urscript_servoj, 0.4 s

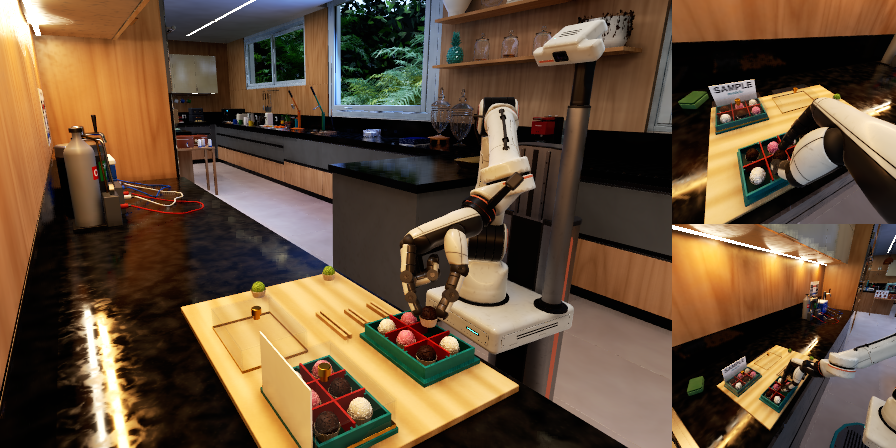R joints -47 -2 112 -67 54 111, 557 359 86, 35 42 -83, 80 -60 4, 9, tips 22 44 177, 22 86 179, 10 64 89, -14 61 79, -31 60 72. Torso joints 364. Camera 1005 894 425, -43 -86 -27, -89 45 0
servoj([-0.8274, -0.0357, 1.9498, -1.1736, 0.9428, 1.9327])
rq_move(237)
set_thumb([0.022, 0.044, 0.177])
set_index([0.022, 0.086, 0.179])
set_middle([0.010, 0.064, 0.089])
set_ring([-0.014, 0.061, 0.079])
set_little([-0.031, 0.060, 0.072])
set_torso([0.364])

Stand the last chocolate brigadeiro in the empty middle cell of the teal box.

servoj([-0.8241, -0.0358, 1.9519, -1.1717, 0.9380, 1.9325])
rq_move(255)
set_thumb([0.024, 0.057, 0.173])
set_index([0.024, 0.073, 0.175])
set_ring([-0.015, 0.061, 0.079])
